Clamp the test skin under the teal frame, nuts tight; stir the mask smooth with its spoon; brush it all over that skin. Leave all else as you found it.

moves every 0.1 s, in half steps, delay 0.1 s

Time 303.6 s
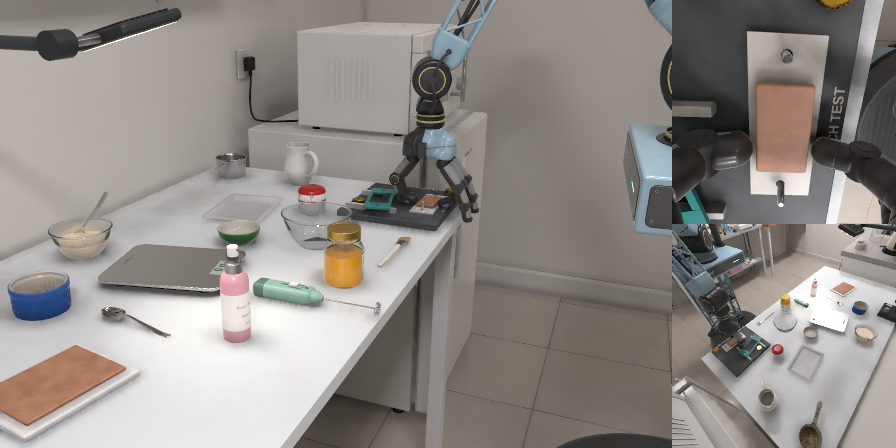C521 R548622602502600501591498459043t500464659i530595676m500531660r470594676e605454587

R493470500500498500500t500497504i500507497m500504501r500507497
R474458506502494501500t500497504i500518490m500505503r500516491
R455456511499488502500t500498501i500518490r500517491
R435458516499484502500t500500499i500516490r500516490
R422458519499480502500i500512492r500514490
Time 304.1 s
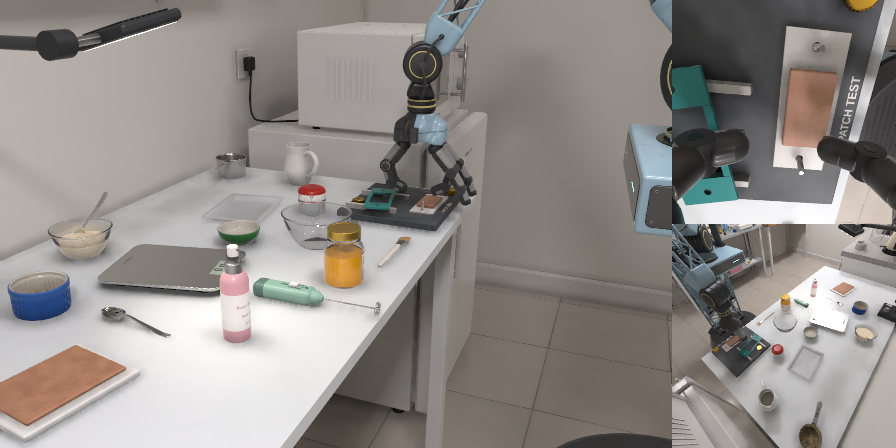C521 R541613604502600501594499465052t500461662i530611667m500536663r470610668e608451585

R407462520499478502500t500500499i500510492r500512491
R405468521499478502500i500507494r500509493
R438482515499484502500
R475494507i500503498
R500500500
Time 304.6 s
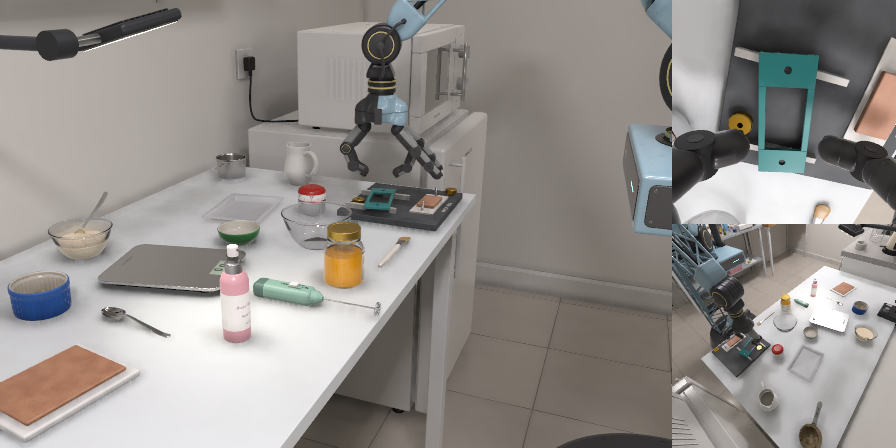C521 R522605608501600500598499481052t500461661i530623658m500536663r470624657e604457589

hold
hold
hold
R503522502e487508502
R503546502
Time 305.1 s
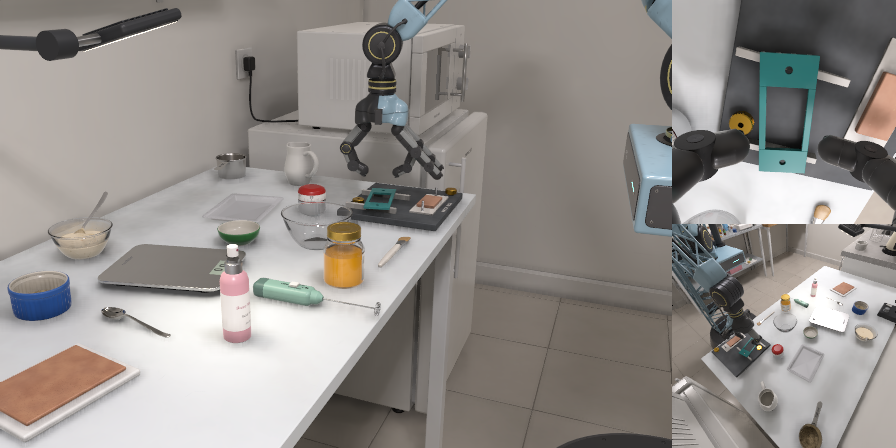C521 R522606608500600500598500481052t500462661i530625657m500536663r470624657e604457589

R502554501
R502548501
R503536499
R500528500
hold
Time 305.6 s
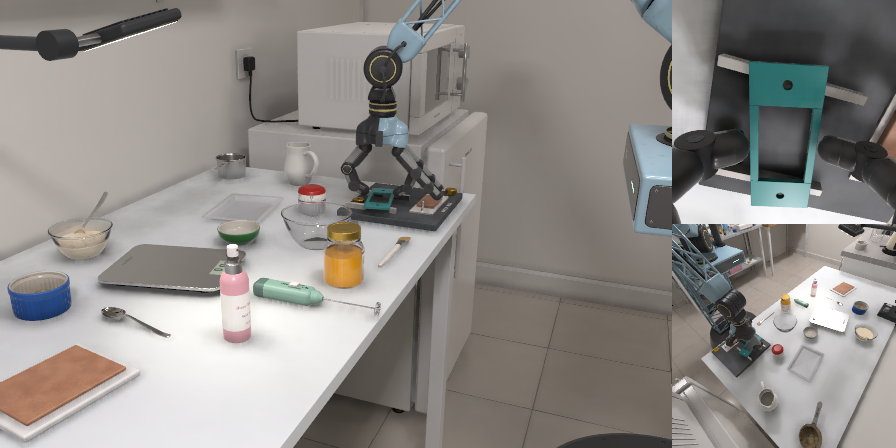C521 R523618609500600500598500481052t500462661i530625657m500536663r470624657e600463592

R500504500
R501502498501500498500
Rt500498501
hold
hold
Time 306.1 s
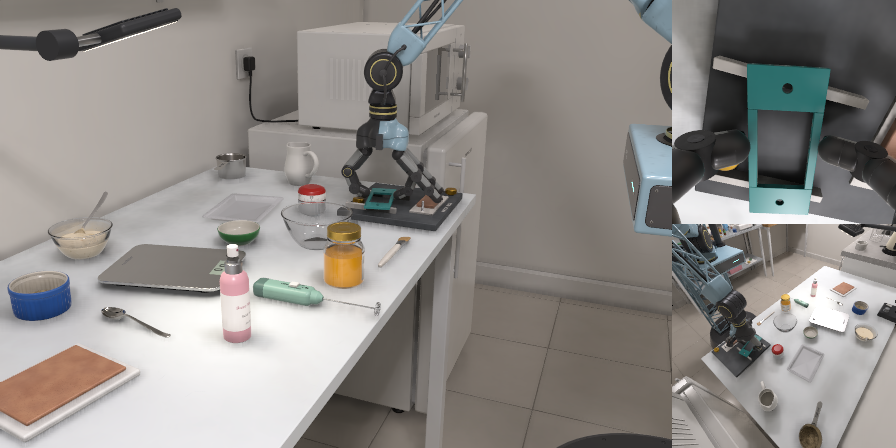C521 R523619609500600501598500481051t500462660i530625657m500536663r470624657e599464592

R499502502
R499502506
R500502507
R500500507t500499501
Rt500499501
